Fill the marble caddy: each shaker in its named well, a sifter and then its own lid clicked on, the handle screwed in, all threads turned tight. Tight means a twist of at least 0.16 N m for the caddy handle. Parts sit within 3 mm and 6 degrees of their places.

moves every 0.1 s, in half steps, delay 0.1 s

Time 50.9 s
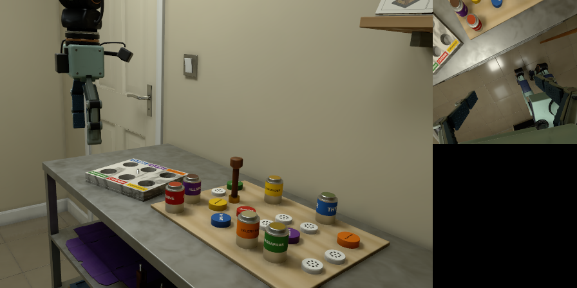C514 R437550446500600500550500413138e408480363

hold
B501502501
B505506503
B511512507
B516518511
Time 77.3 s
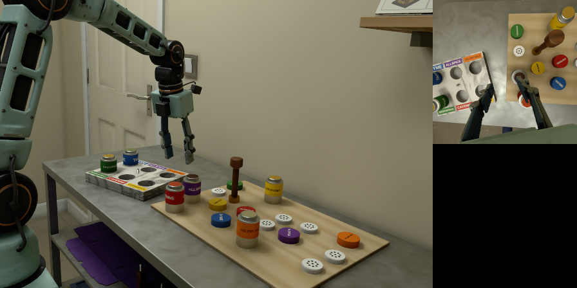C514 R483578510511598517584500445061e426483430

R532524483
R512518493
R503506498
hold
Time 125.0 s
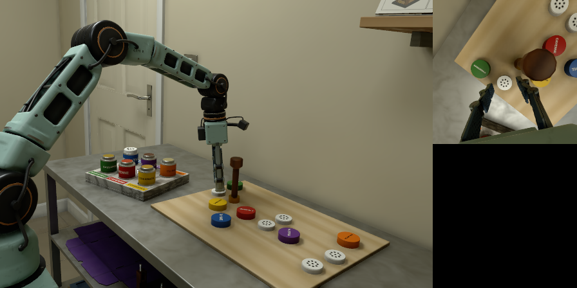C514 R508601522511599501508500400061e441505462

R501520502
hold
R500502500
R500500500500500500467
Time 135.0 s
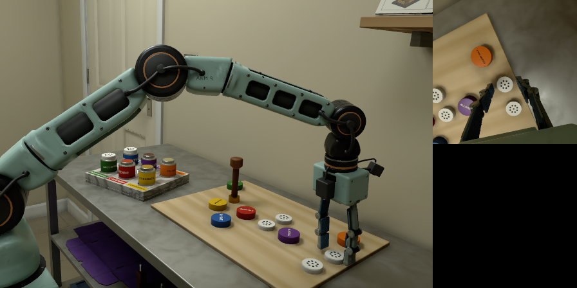C514 R571603438509599506551500414061e479515429

hold
hold
R500498500500500500467
hold
R500500500
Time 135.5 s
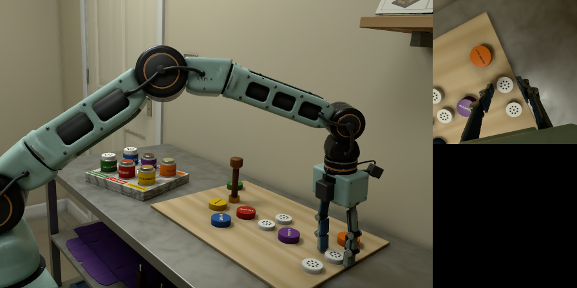C514 R571604438509599506551500414059e479515429

hold
hold
hold
hold
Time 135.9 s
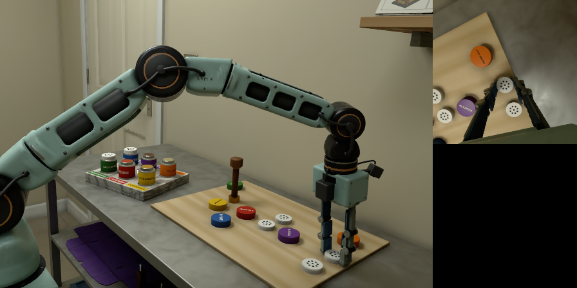C514 R571604438509599506551500414042e479515429

hold
R493482504
R485464514500498500500
R464458534499496498500
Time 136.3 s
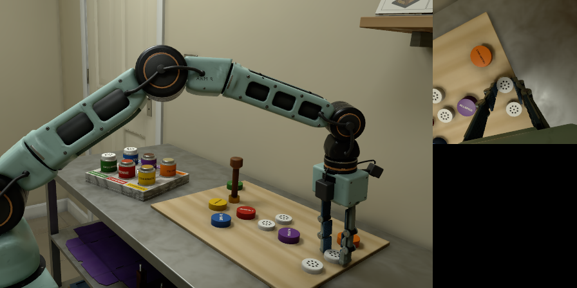C514 R570601439509599506552500414042e477513429

R446468553500494500500e451458528
R431472566500492500500
R427476571498490501500
R423478573499490503500
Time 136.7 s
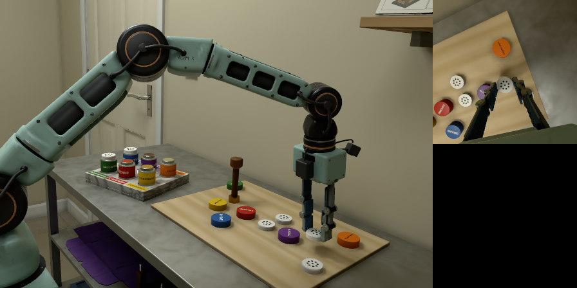C514 R558594450510599506556499417042e464503435

R423480573499490503500
R421482575501488502500
R423482573501486502500
R423484573501486502500
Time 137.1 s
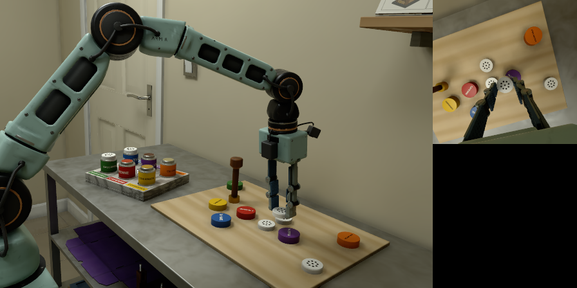C514 R541590467509599507563499422042e452495437

R423484573498486501500
R423484576498486501500
R424484575501486502500
R421486575501484502500
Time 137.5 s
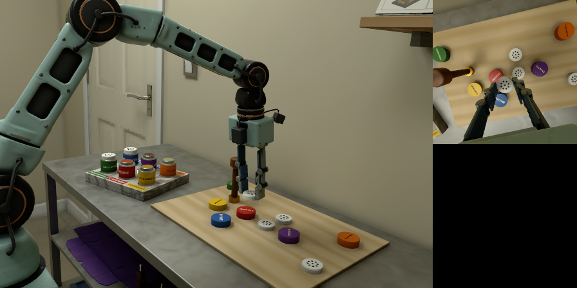C514 R524586483508599507571499429042e442491439

R423486573501484502500
R423486573500484500500
R423488573500484500500
R423488573501486502500
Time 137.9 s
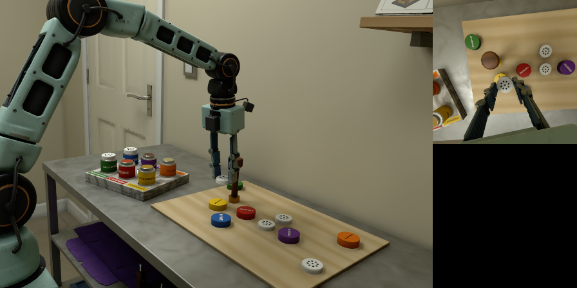C514 R507583499507599508579499439042e435489440

R424488575501486502500
R424488575501484502500
R421490575500486500500
R421490575500486500500e476508529
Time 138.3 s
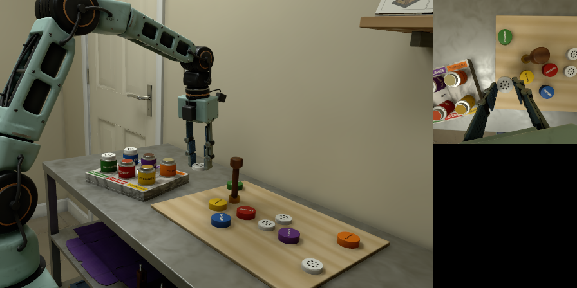C514 R490580516506599509585500448042e430490444

R420490576500486500500
R423490576501488502500
R423492576501488502500
R421494577501488502500
